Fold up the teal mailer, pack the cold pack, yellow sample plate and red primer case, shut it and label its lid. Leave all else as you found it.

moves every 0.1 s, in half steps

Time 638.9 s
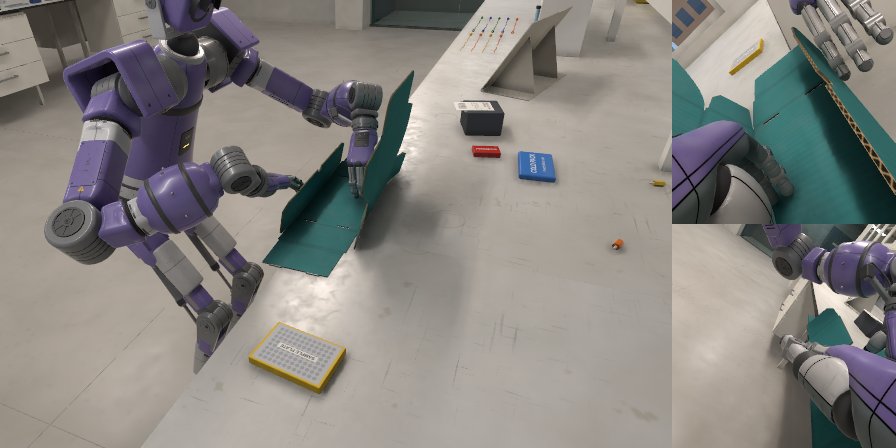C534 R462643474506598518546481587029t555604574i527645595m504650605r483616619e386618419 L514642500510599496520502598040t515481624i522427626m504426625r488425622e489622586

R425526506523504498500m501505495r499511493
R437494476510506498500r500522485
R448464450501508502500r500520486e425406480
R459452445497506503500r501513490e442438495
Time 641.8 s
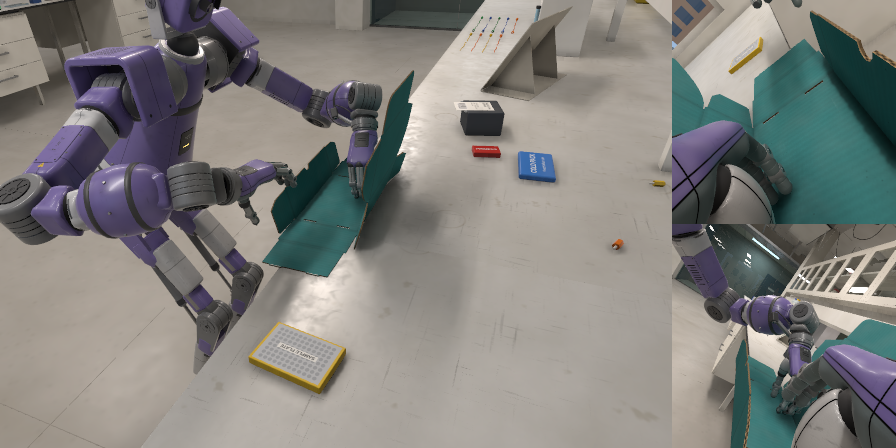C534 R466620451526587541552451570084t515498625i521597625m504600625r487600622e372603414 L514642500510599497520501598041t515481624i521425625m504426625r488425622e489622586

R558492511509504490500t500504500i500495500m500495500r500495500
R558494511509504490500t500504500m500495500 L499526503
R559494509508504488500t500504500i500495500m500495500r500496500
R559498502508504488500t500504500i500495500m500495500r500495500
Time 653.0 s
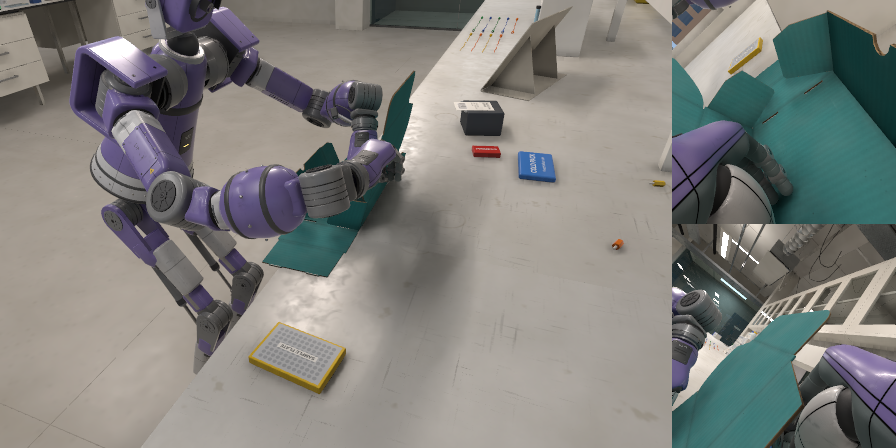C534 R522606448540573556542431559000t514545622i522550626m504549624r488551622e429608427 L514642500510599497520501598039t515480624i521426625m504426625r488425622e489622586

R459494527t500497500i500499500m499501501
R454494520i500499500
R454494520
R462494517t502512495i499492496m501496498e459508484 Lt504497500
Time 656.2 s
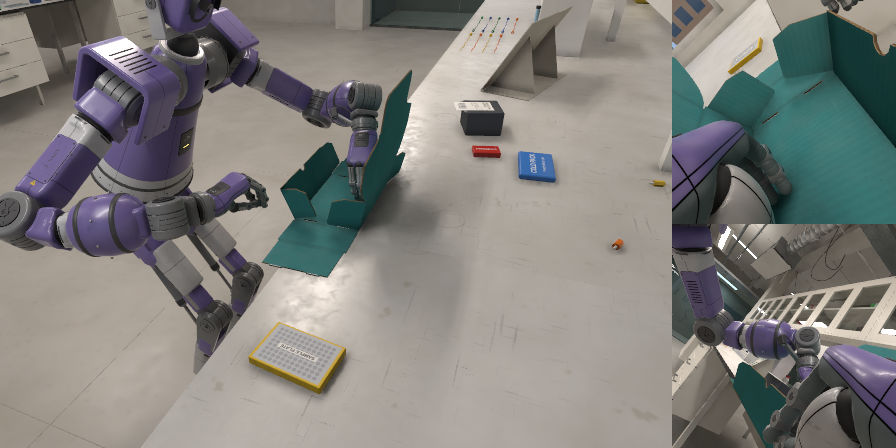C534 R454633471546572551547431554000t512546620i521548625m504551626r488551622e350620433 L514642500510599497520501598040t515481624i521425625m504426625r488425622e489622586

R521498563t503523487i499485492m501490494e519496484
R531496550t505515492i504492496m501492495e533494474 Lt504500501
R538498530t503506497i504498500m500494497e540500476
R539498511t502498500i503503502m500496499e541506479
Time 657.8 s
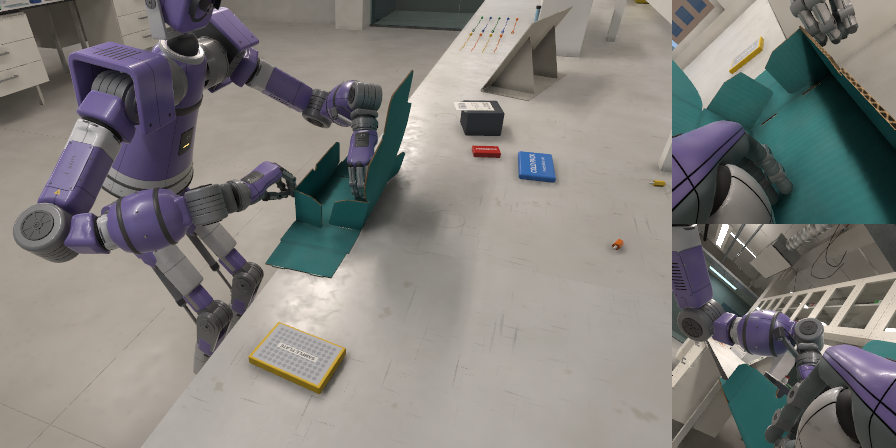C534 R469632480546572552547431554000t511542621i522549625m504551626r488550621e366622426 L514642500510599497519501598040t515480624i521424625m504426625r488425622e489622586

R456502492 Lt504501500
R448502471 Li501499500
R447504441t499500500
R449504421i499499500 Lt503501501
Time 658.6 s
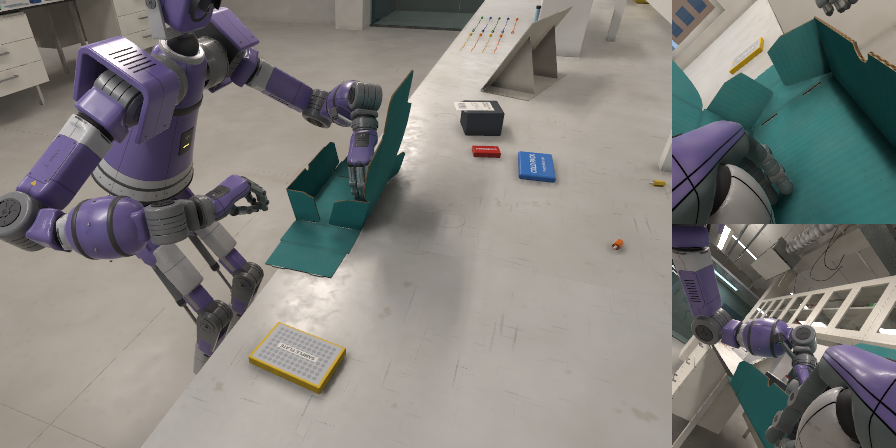C534 R454633466546572552547431554000t511542621i521549625m504551626r488551622e351619432 L514642500510599497519501598040t515481624i521425626m504426625r488425622e489622586

R502502495i500499499
R502508461505498496500t499495501i500505501m500504500r499506501e506506500
R499514416512496491500t499481502i500519502m500516501r499517502e520518501 Li500499500
R498518391515494490500t499471502i501528502m500526500r500527501e533522496
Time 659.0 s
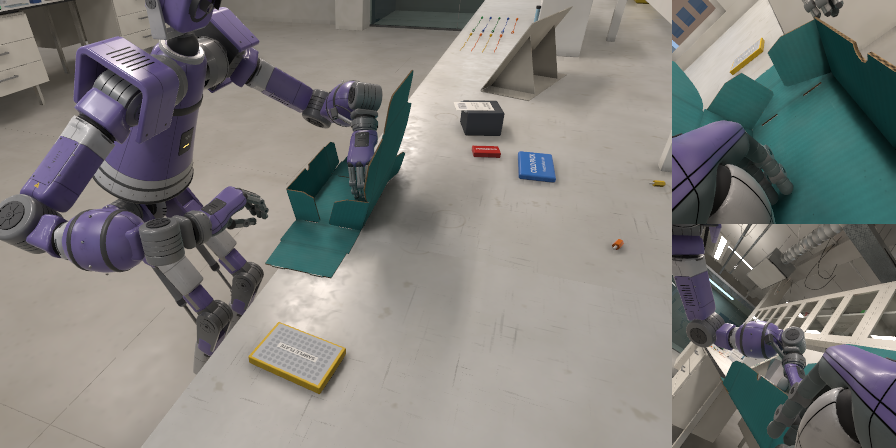C534 R454634454548567556543426551012t510532623i521559627m504560627r487561623e352621432 L514642500510599496519502598040t515481624i521425626m504426625r488425622e489622586

R498518387515492490500t501474501i500529500m501526500r501520499e546520486
R498518387515492488500i500517499e557516480 Li501500500
R498522387515494488500t502493500m500508499r500508499e571524485
R501540405512494491500t502498501e577528493
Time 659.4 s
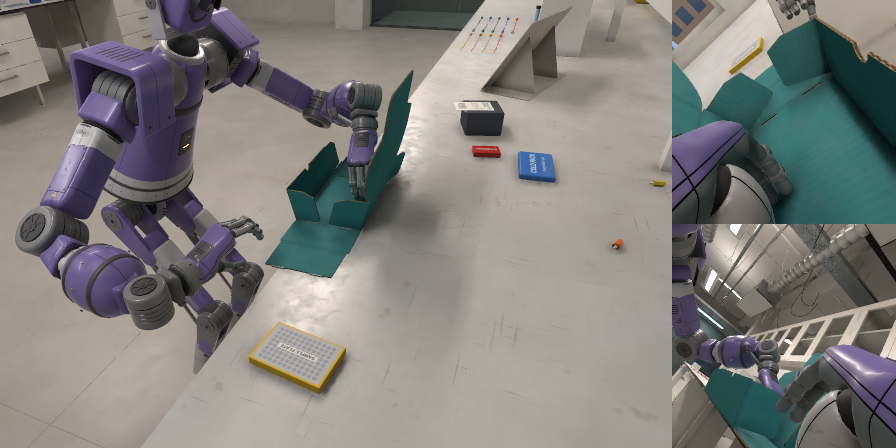C534 R453638431551555566533417544055t511511623i522581626m504581626r487579622e364626430 L514642500510599497519501598040t515481624i521425625m504426625r488425622e489622586

R503566432507496495500t502500501
R504590462504498499500
R506604487t502500500i499500499
R518576523 Li500501500
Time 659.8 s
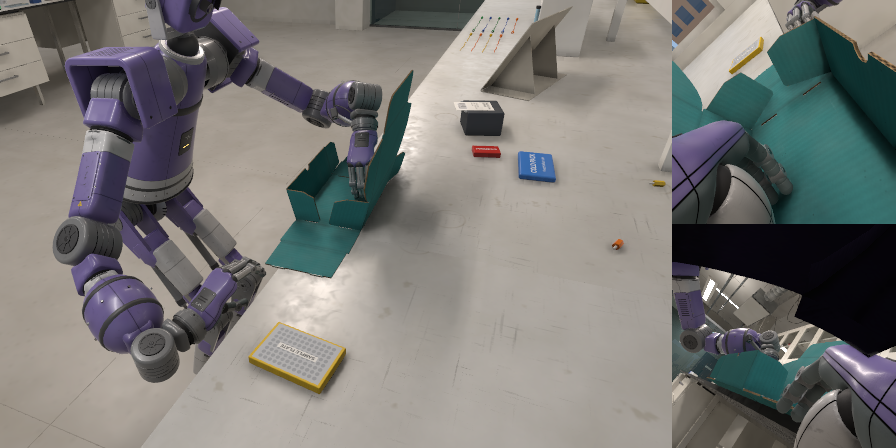C534 R454657425551552568531415542055t513511624i521581626m504582625r487582622e379632430 L514642500510599497519501598040t515481624i521425625m504426625r488425622e489622586

R532532554t501500500
R529480553495496504500e480504508
R520440529493492505500t501501501e476482488
R511420513491490506500e483470474
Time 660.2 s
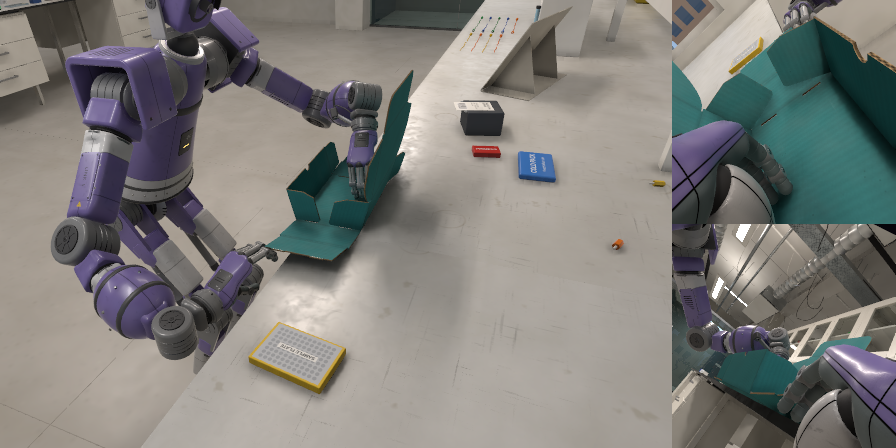C534 R459650434547556568531417547055t514512624i521581625m504582625r487582622e377633432 L514642500510599497520501598041t515481624i521425625m504426625r488425622e489622586

R511418511491488506500e491468471
R514416518490486506500
R519420527490484508500
R531430531491484506500
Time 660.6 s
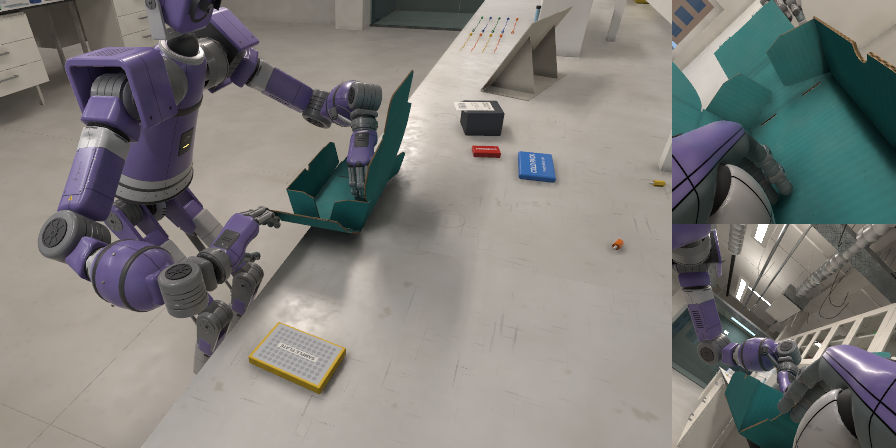C534 R461633438536563568529423556054t515512625i521581625m504581625r487582622e376626426 L514642500510599497520501598041t515481624i521425625m504426625r488425622e489622586

R546442529497486503500
R559452530501488502500 Lt504500500i501501500
R566458532500488500500
R569466533500490500500
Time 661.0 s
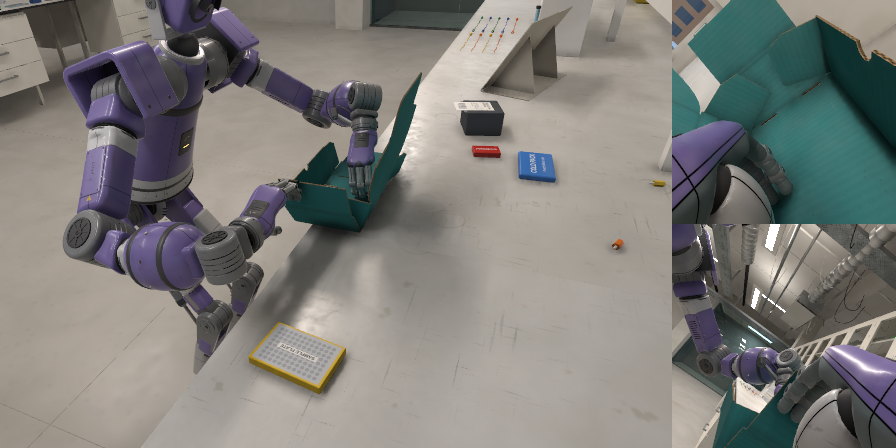C534 R473623445529564571524424560054t515512625i521581625m504581625r487582622e389624423 L514642500510599497520501598041t515481624i521425625m504426625r488425622e489622586

R574472535500492500500
R568480542e564498509
R559486552500498500500m500502499e547502511 Li500502500
R540492540e528504511 Lt504499501
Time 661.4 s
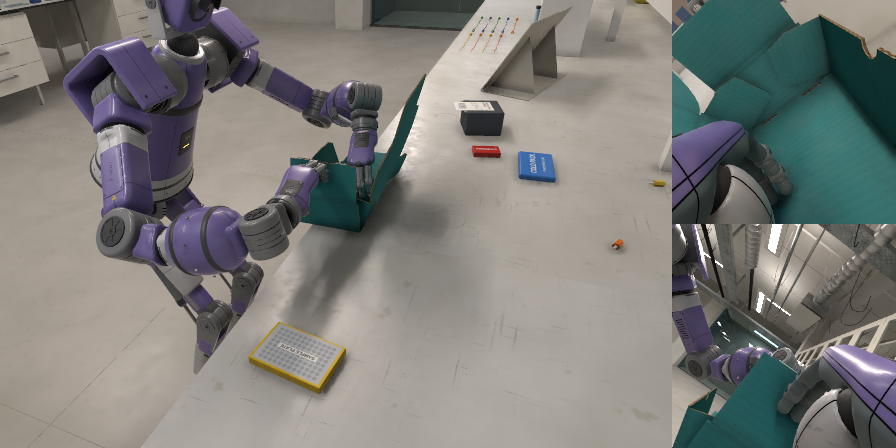C534 R486619455526565572522424561054t515512625i521581625m504582625r487582622e404624425 L514642500510599497520501598041t515481624i521425625m504426625r488425622e489622586

R517498517m500501500
Rm500500501
Ri500502501m500499501
R503502501i500501500
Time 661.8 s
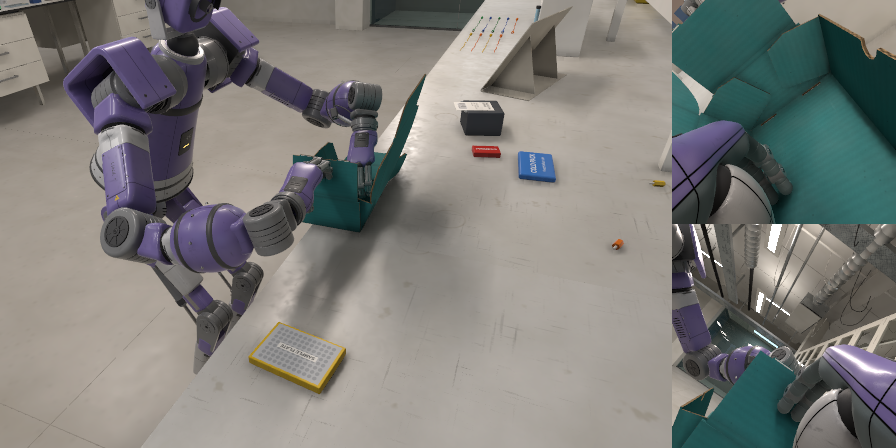C534 R487619456527564572522424561054t515512625i521581626m504582625r487582622e405624426 L514642500510599497520501598041t515481624i521425625m504426625r488425622e489622586

R508498516491500504500
R517492532477500507500
R518492536470500510500
R516500530468500512500
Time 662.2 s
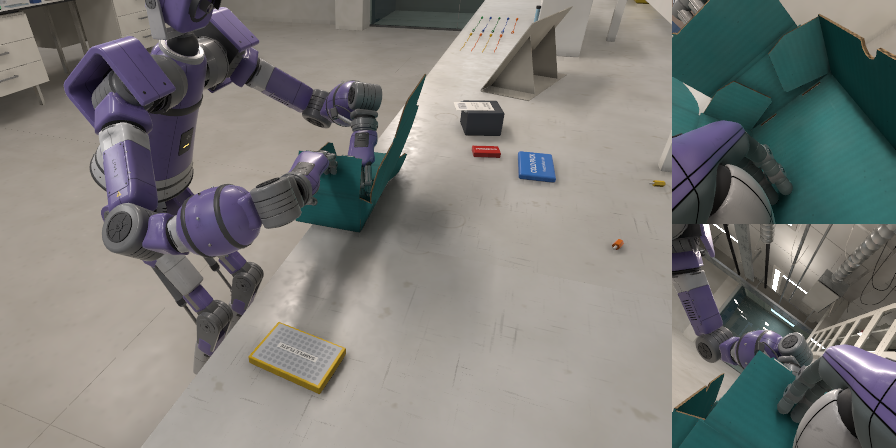C534 R490618461522577560526436572054t515512625i521581625m504582626r487582622e408621424 L514642500510599497520501598041t515481624i521425625m504426625r488425622e489622586

R511506523468502512500i501502501 Lt505499500
R509506518470502512500 Li501502500
R507508512470500512500
R504510505470500512500i500501500 Li501502501
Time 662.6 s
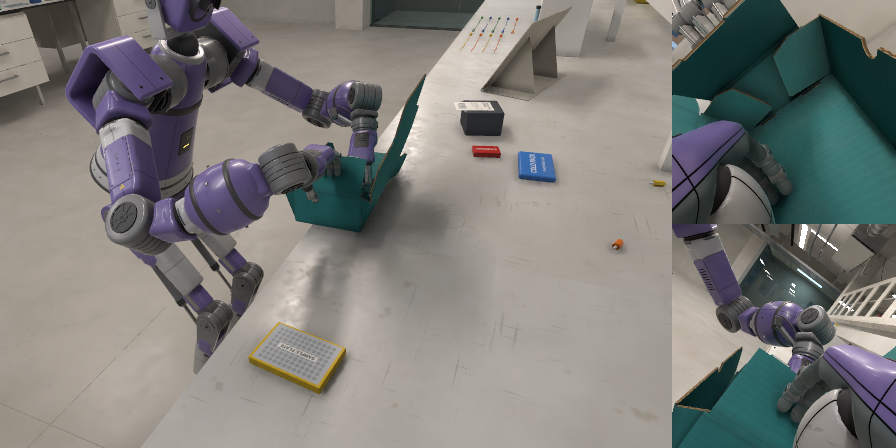C534 R491619464515590541531456584055t515512625i522583626m504582626r487582622e412616422 L514642500510599497520501598041t515481624i521425625m504426625r488425622e489622586

R504514505468500511500 Lt505498501
R506516509468500511500
R507522512468500512500i500499500
R507528512470500512500i500497500
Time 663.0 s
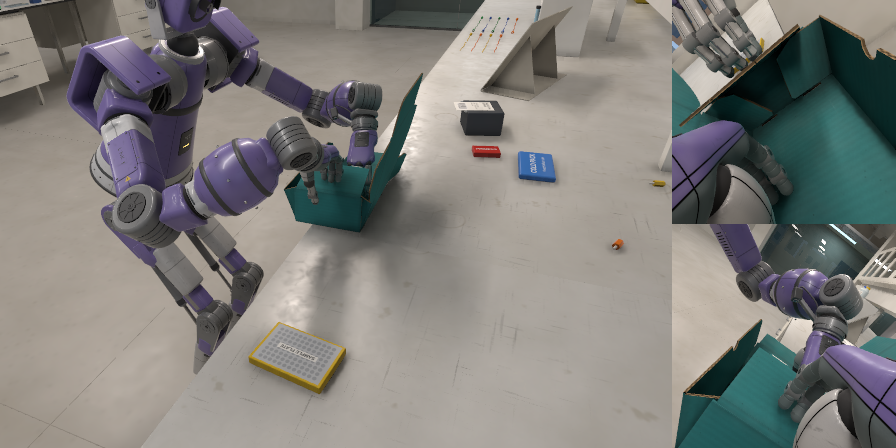C534 R491622465508598520534478592056t515512625i522586625m504582625r487582622e416611421 L514642500510599496520502598040t515481625i521426626m504426625r488425622e489622586

R506524509478500509500
Ri499495500
R503524501i499495500
Ri499495500m500502501 Li500502499
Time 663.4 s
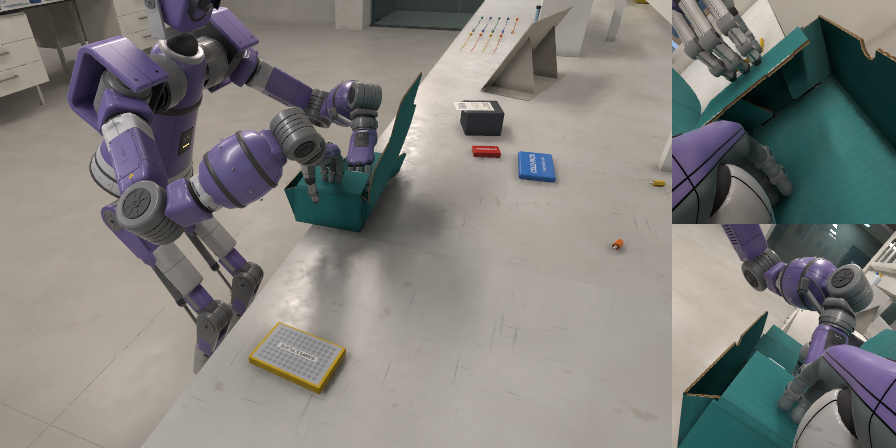C534 R491622465507599515534483593055t515512625i521584625m504580624r487582622e419610421 L514642500510599496519502598040t515481625i521426626m504426625r488425622e489622586

Ri499494500m500503501 Lt504498499
Rt500501499i499495500m500500501r500498500
R505522496503500501500t500507500i500491501m500494501r500493500
R510520494514500497500t500512500i500487501m500489501r500488500e487512499 Lt505498500
R513518490521500494500t500512500i500487500m500489501r500488500
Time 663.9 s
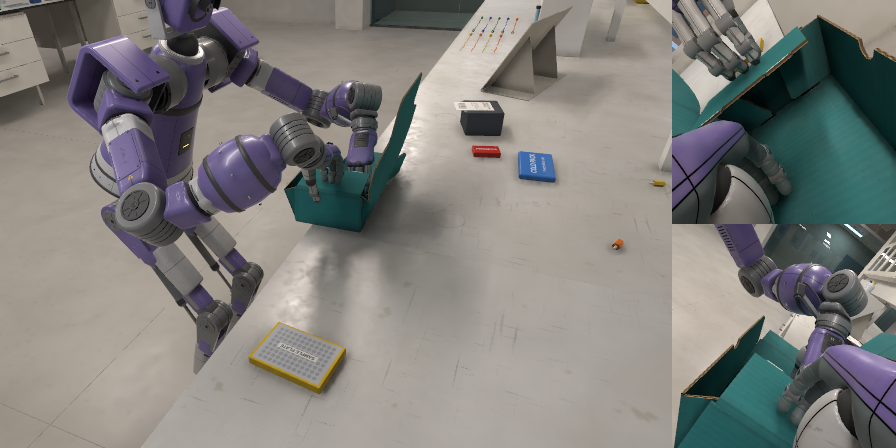C534 R492622466508597522533477591046t515518625i522581626m504576625r487576622e417611421 L514642500510599496520502598040t514481624i521426625m504426625r488425622e489622586

R514514486520500492500t500510500i499488500m500490501r500494500 Lt506498501
R514512486522500491500t500503500m500495500r500495500
R515512490523500493500t500503500i500495500m500495500
R517512489525500492500t501506498i500496499m500497499 Li501503500
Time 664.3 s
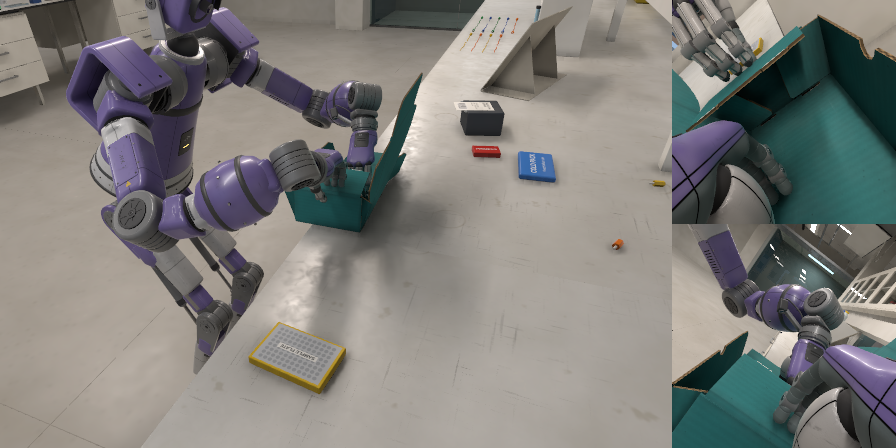C534 R494623464515591539531459586028t515526625i521569626m504569625r487568622e415615423 L514642500510599497520501598040t514481624i521426625m504426625r488425622e489622586

R519510488525500492500t501515496i499490498m500495499
R521512487526500490500t502520494i499488497m500494498
R521512487526502490500t501514496i499490498
R520514486527502492500t499489503i500503501m500502501
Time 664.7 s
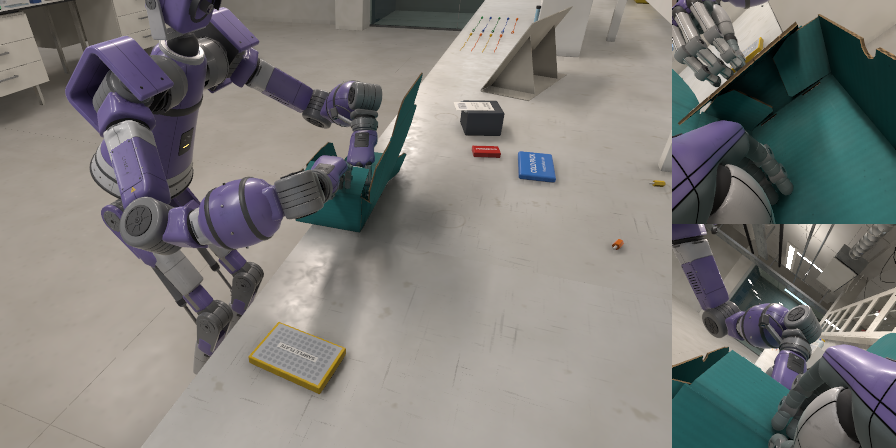C534 R498623462521581555527441576002t517544620i521561624m504562623r487567622e416620426 L514642500510599497520501598040t515481624i522426625m504426625r488425622e489622586

R521514487527500492500i500507502 Li500502500
R516512492517500493500i500509502
hold
R504504500502502499500i500503500
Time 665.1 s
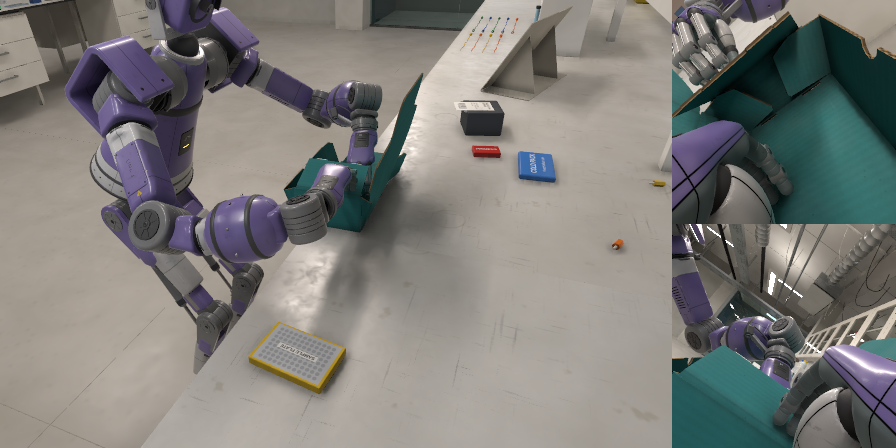C534 R500624461524572565524431568024t515528624i521568626m505566625r487567622e418622429 L514642500510599497520501598040t515481624i521426625m504426625r488425622e489622586

Ri500499500m499501501
Ri500498500
Lt506498500
L499518503t506502501i499498501m500496501r500496500
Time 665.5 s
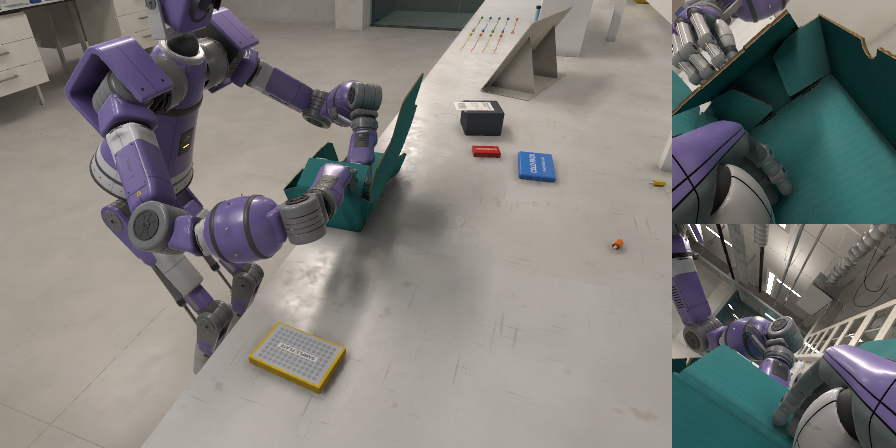C534 R500624461524572565525431568024t515528624i521568626m504566625r487567622e418623429 L514642500510599497520501598040t515481624i521426625m504426625r488425622e489622586

R504506500i500498499 L495492504t506509501i499491501m500491501r500490500
L489460504499498503500t506515500i499485500m500488500r500487500
L483420505494494507500t500513500
L475402501491490514500t496506499i501494499
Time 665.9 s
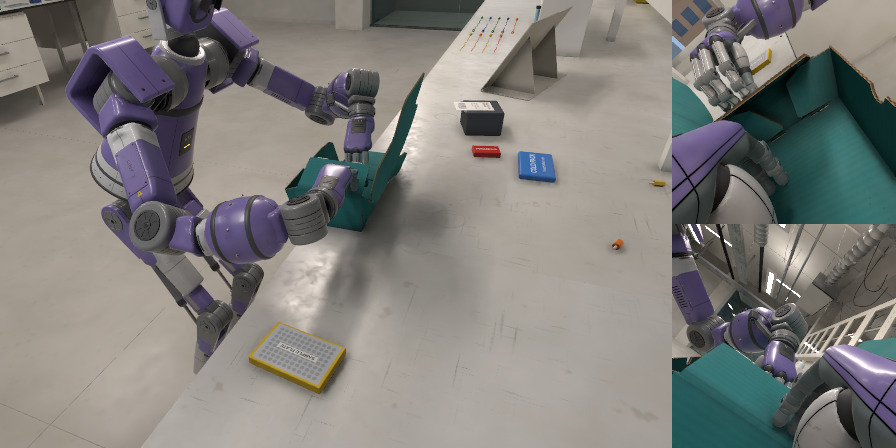C534 R501624461524572565525431568024t515528624i521566625m504568625r487567622e418623429 L511631501506600495517504598066t520494625i520412625m504414625r488413622e491620586

Rm500499501 L466406496487486516500t495501500
R501504502 L455422490484482515500i501501500
L445450481483476507500
Rm500499500 L437476471481470501500
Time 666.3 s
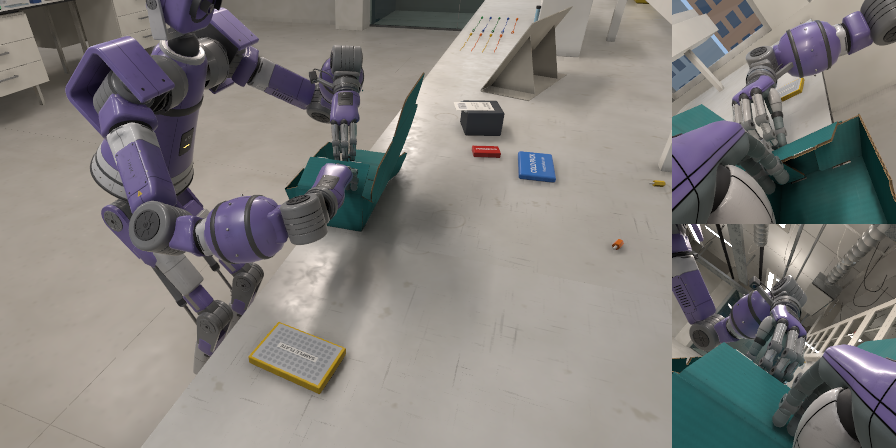C534 R501624461524572565525431568024t515528624i521566625m504567626r487567622e418623429 L500617497501599484501516599066t516494625i521413625m504413625r488412622e492618586

L431492467480468499500
L426494465480468497500
Ri500501501 L425496463480470497500i500496500
L427498462482470498500i500496500m501497501
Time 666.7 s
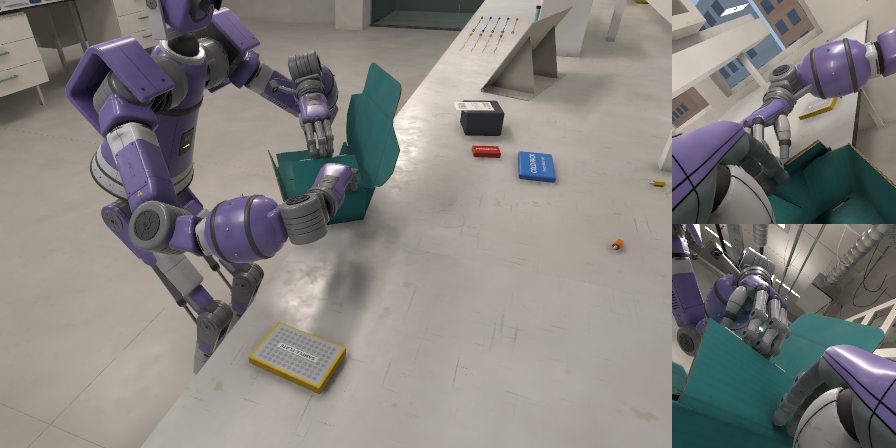C534 R501624461524572565525431568024t515528624i521568626m504566626r487567622e418623429 L485615490508595470479531593066t516494625i521413625m503414625r488412622e487625583

L436506463485472500500i500499500
Ri500499500 L443510464487476499500
L461522472491486499500i500501500
L478532477495494498500
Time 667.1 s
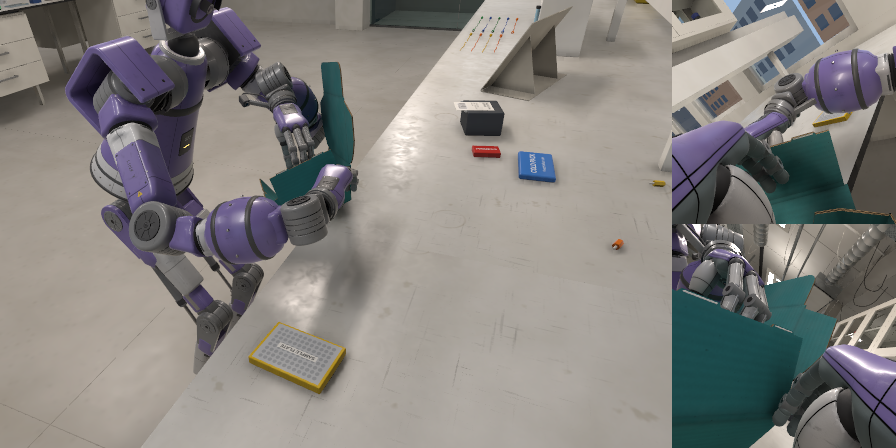C534 R501625461524572565525431568024t515528624i521567626m504566626r487567622e418623429 L475618483514592464465539586067t516494625i521412625m504412626r488412622e482632573

L489540478
L493536481
L496522489
hold
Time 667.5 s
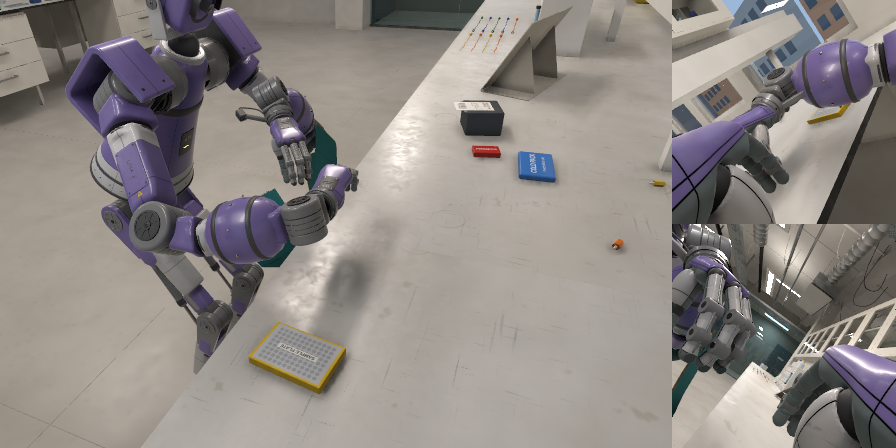C534 R501625461524572565525431568024t515528624i521567626m504566626r487567622e418623429 L474624479514592464466539585067t516494625i521413625m504412626r488412622e478636573

hold
hold
hold
hold
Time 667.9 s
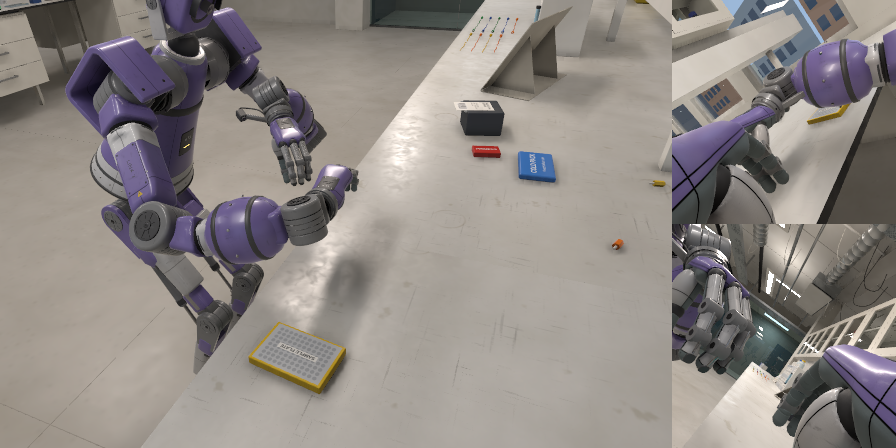C534 R501625461524572565525431568024t515528624i521567626m504566626r487567622e418623429 L474624479514592464466539585067t516494625i521413625m504412626r488412622e478636573

hold
hold
hold
E500501
E500516
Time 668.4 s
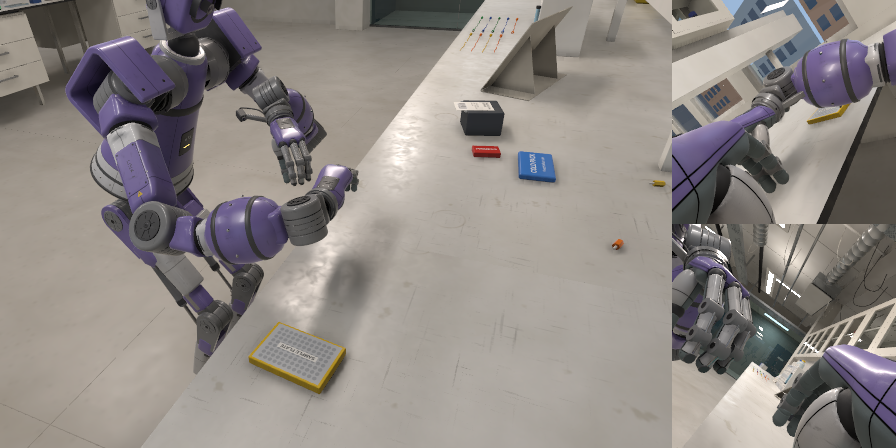C534 R501625461524572565525431568024t515528624i521567626m504566626r487567622e418623429 L474624479514592464466539585067t516494625i521413625m504412626r488412622e478636574

E500544
E500578
E500605
E500617
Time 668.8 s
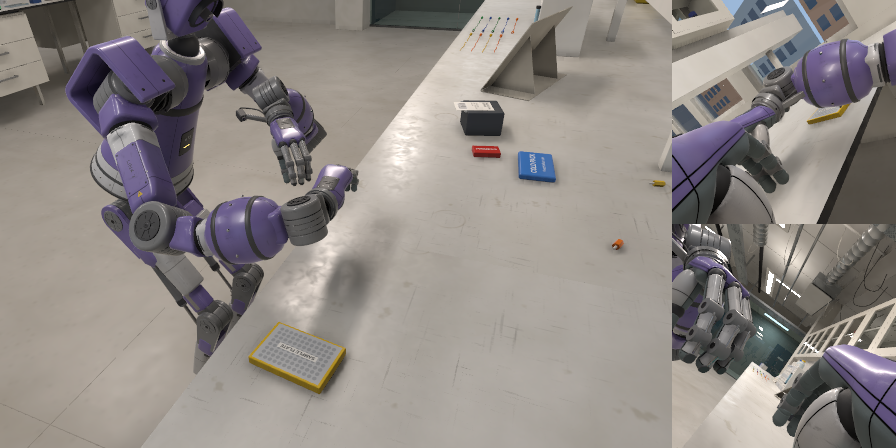C534 R501625461524572565525431568024t515528624i521567626m504566626r487567622e418623429 L474624479514592464466539585067t516494625i521413625m504412626r488412622e478636574

E500611
E500586
E500552
hold
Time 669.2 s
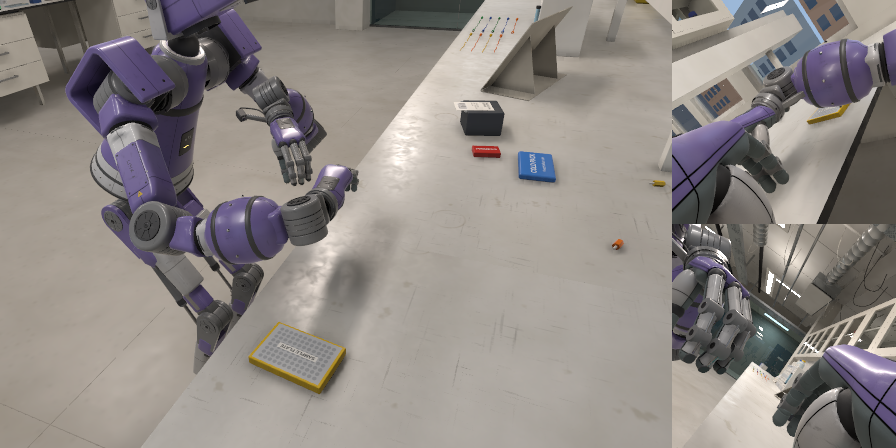C534 R501625461524572565525431568024t515528624i521567626m504566626r487567622e418623429 L474624479514592464466539585067t516494625i521413625m504412626r488412622e478636574

hold
hold
hold
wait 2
R462502485495514504500 L511504517504496516500
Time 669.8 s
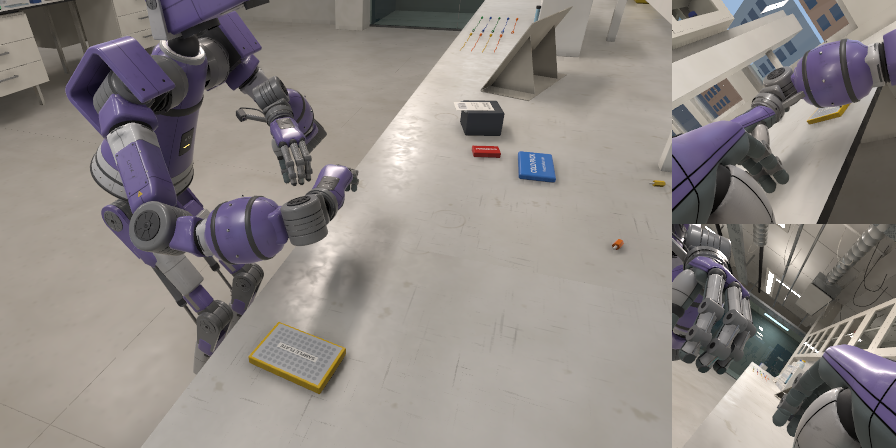C534 R501625461524572565525431568024t515528624i521567626m504566626r487567622e418623429 L474624479514592464466539585067t516494625i521413625m504412626r488412622e478636574

R422504471490528508500 L522506534507492529500
R398504465488536509500e345488456 L526508544509488535500
R401504468488534509500 L523508542509488535500
R408504470489532511500 L525508542510488535500
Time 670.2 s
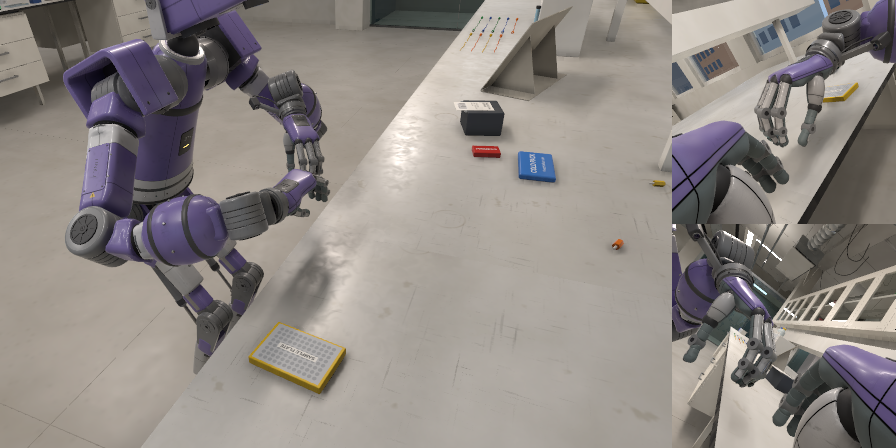C534 R482626454534579552545438565024t515528624i521567626m504566626r487567622e388621421 L478625488495595469452524584067t516494625i521413625m504412626r488412622e478635579

R415506471491530510500e370456491 L526510539509490533500
R416504473491530510500e384480516 L524510538511490532500
R416506473491530510500e398510540 L518510536511490532500
R412510468489532511500e399520555 L521512543507490529500
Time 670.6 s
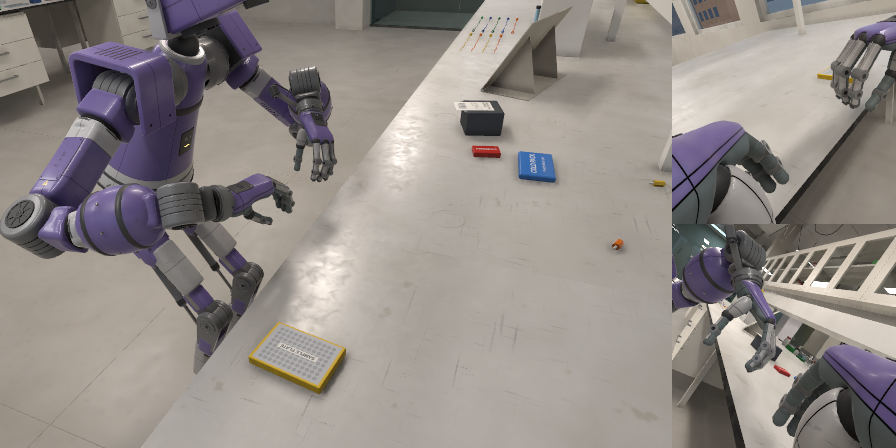C534 R465626447539584537563446556024t515528624i521567626m504566626r487567622e363616424 L482627496473593475442505581067t516494625i521413625m504412626r488412622e478635584

R411514466489534511500 L522516551505492524500
R421526469493532514500 L521524569498498512500
R435544472497528520500 L518536590490506495500
R454568477505524524500 L514544602483510483500
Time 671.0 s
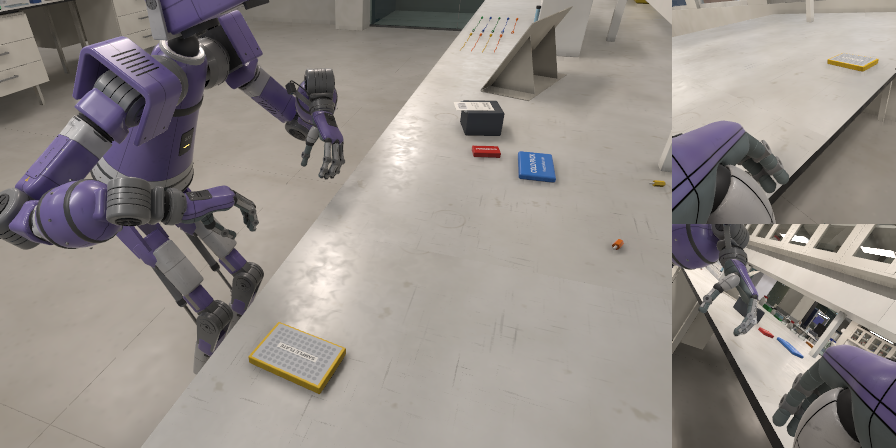C534 R448632440537590524579456542024t515528624i521567626m504566626r487567622e345619436 L486632510466590473440502580067t516494625i521413625m504412626r488412622e472636600

R473590481511522528500 L511546605481510479500e397496635
R486604482514520531500 L511546603481512479500e389484621
R493608481516518530500 L512546601482512481500e391476599
R494610485516520530500 L513548603482510481500e390474580
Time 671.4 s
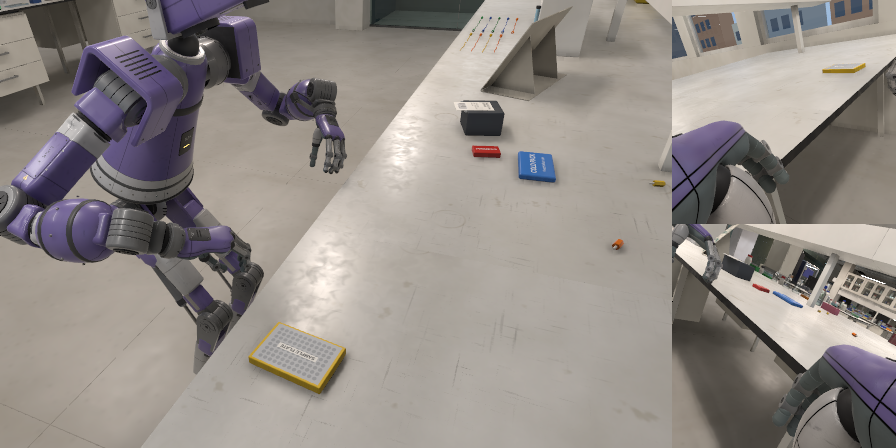C534 R444653436522593529592471526024t515528624i521567626m504566626r487567622e343620439 L489642532476589462449522583067t516494625i521413625m504412626r488412622e449633627

R495606493515520528500 L511548603482510481500e396482552
R497594503507520528500 L511548605484512481500e405494527
R500572515495520526500 L511550603484512481500
R502556527486520525500 L508554602482512481500
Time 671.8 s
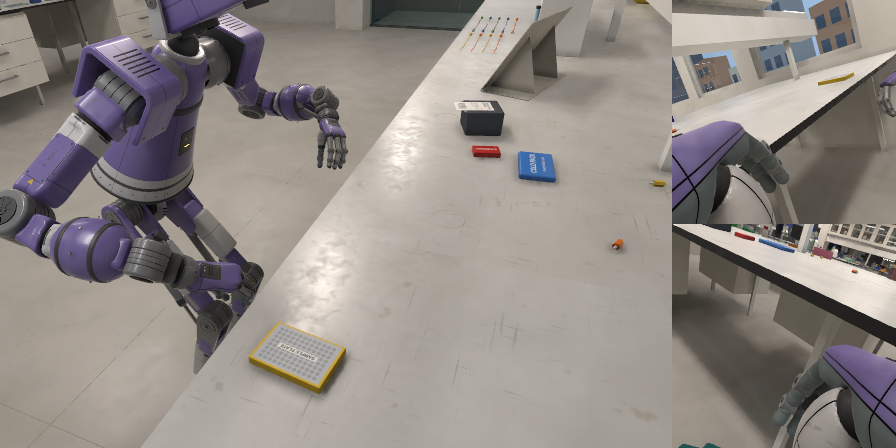C534 R443673437507595532599489510024t515528624i521567626m504566626r487567622e346620437 L492651554486586451460540582067t516494625i521413625m504412626r488412622e428631634

R502546533479520523500 L504558602482512481500
R504540537476520520500e508526516 L494566588492506484500
R505538539476522520500e515548533 L482578574506496487500
R505536541476522520500e522560541 L470586559517488489500
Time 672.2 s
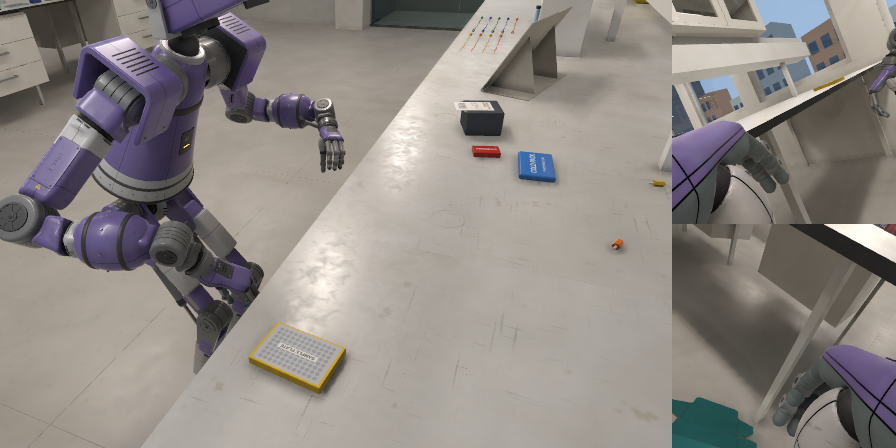C534 R443682444494598517600506496024t515528624i521567626m504566626r487567622e348625440 L492665573496584446468550580067t516494625i521413625m504412626r488412622e417634631

R505536541475522523500e531564546 L463592553520484490500
R505536541476520522500e539564549 L463590549520484492500
R508538542476520520500 L461592548520484492500
R507538540476520520500 L461590548520484490500
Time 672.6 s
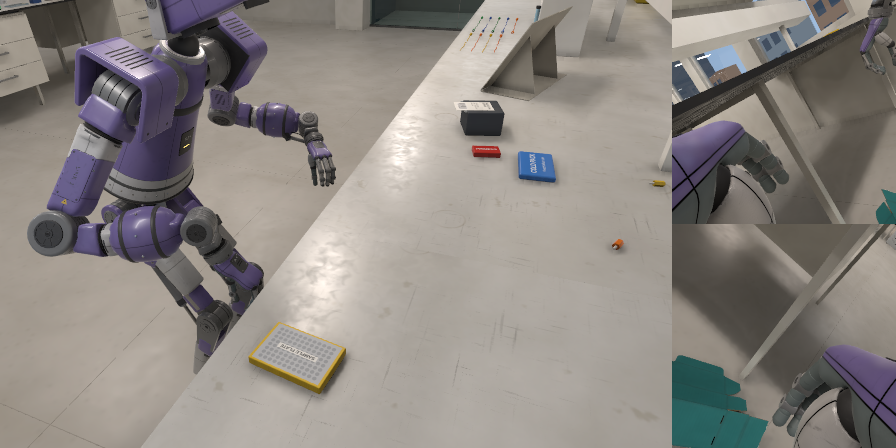C534 R443691453480598501595520478024t515528624i521567626m504566626r487567622e355639451 L484685585508591459461541583067t516494625i521413625m504412626r488412622e403634627

R505538541475520523500 L461590548520484490500
R504528531481516518500 L473566534515488494500
R504512516 L487532516507494497500
hold
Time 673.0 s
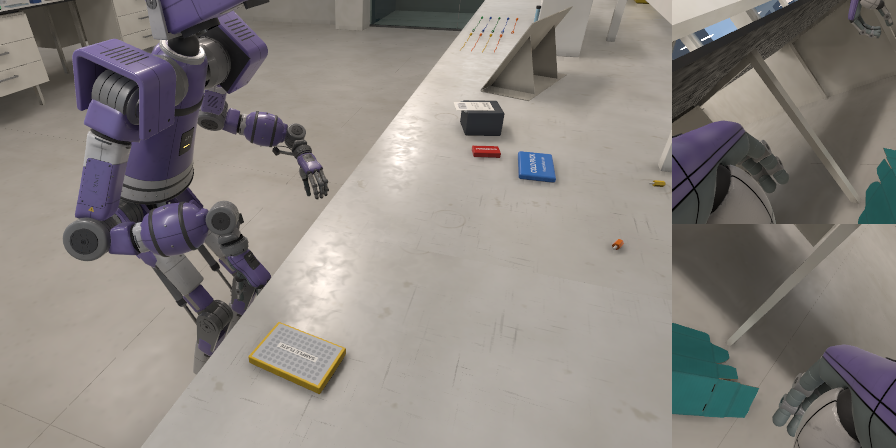C534 R444696459468594492589527464024t515528624i521567626m504566626r487567622e363647460 L479699593516594469456535583067t516494625i521413625m504412626r488412622e396635622

hold
hold
hold
hold
R497498499
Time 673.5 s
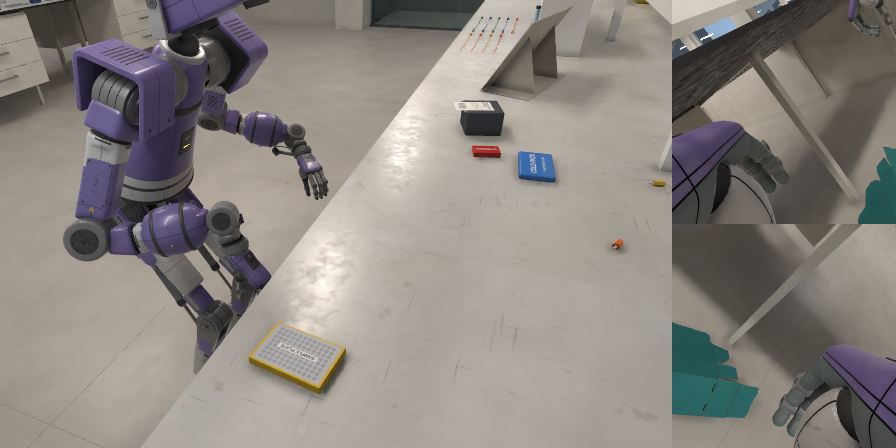C534 R444696459468594492590527465024t515528624i521567626m504566626r487567622e363647460 L479699593516594469456534583067t516494625i521413625m504412626r488412622e396635622

hold
hold
hold
B500502501
B500505503
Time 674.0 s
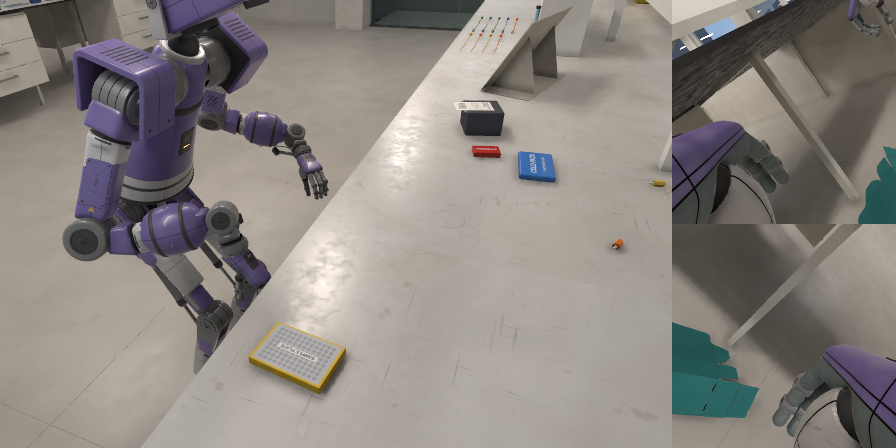C534 R444696459468594492590527465024t515528624i521567626m504566626r487567622e363647460 L479698593516594469456534583067t516494625i521413625m504412626r488412622e396635622

B501509506
B502514509
B502519512
B502524514
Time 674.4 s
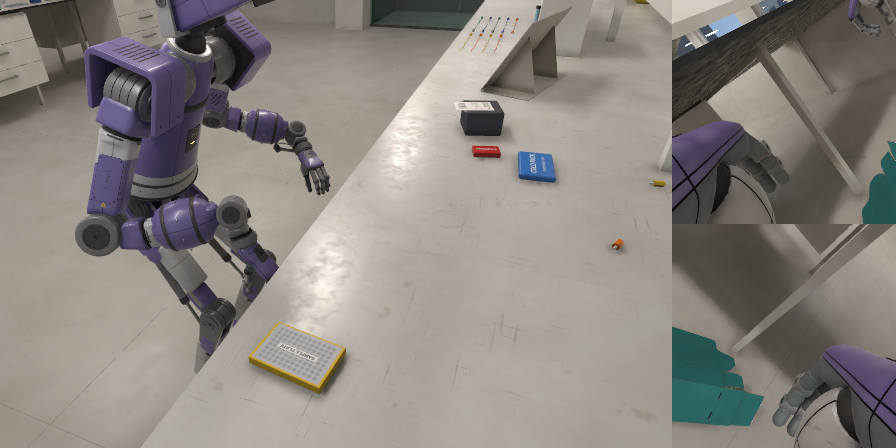C534 R449696467468594491591527468024t515528624i521567626m504566626r487567622e368647464 L480698601517594470453534581067t516494625i521413625m504412626r488412622e397635627

B502528517
B502531519
B502533521
B502535521
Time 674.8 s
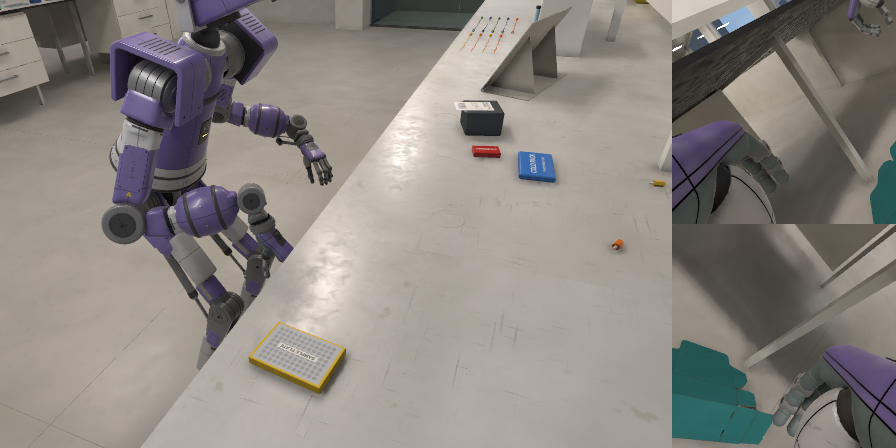C534 R459696482469594489592527473024t515528624i521567626m504566626r487567622e377647474 L482699619518594471449534579067t516494625i521413625m504412626r488412622e397635639

B503537523
B503538524
B503537524
B503538523
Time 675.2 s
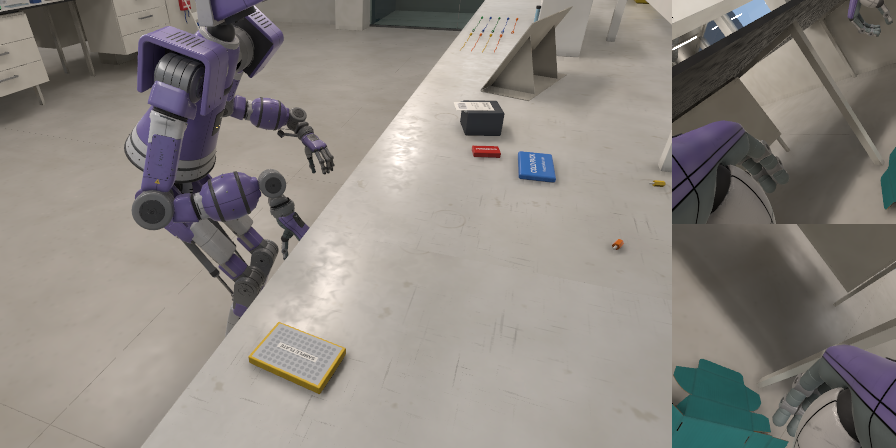C534 R470696502470594487594527479024t515528624i521567626m504566626r487567622e389647488 L483699640520594472443534575067t516494625i521413625m504412626r488412622e397635654

B503536522
B502535522
B502532520
B502530518
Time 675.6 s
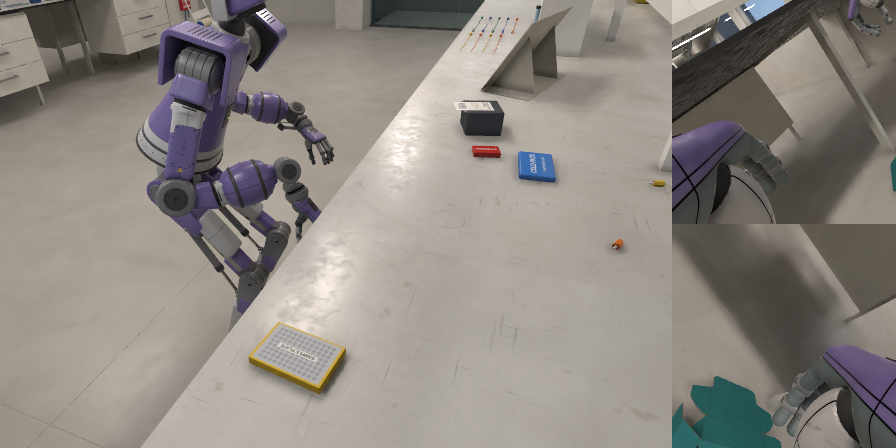C534 R478696520471594485595527485024t515528624i521567626m504566626r487567622e398647502 L482699659522594473439535571067t516494625i521413625m504412626r488412622e396635667

B502527516
B502522514
B502518512
B501514509
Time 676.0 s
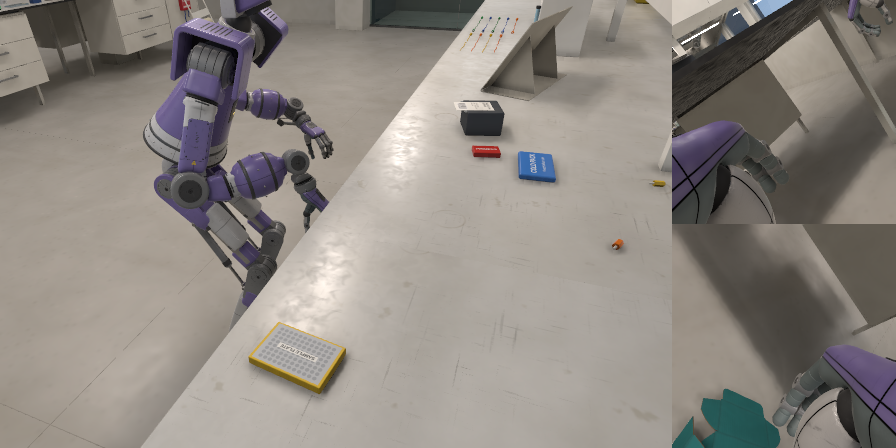C534 R482696532471594484596527489024t515528624i521567626m504566626r487567622e404647511 L482699670523594474436535569067t516494625i521413625m504412626r488412622e394635677

B501509505
hold
hold
hold
